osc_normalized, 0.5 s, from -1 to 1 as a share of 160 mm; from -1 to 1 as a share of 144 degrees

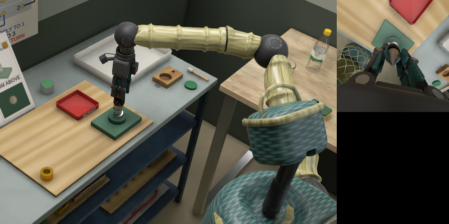R 800 -89 170, 0 0 -100, 56 -83 0, 32. Camera -334 827 1276, 54 -56 -63, -62 -77 16

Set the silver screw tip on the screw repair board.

[0.004, -0.001, -0.001, 0.000, 0.000, -0.012, 0.18]
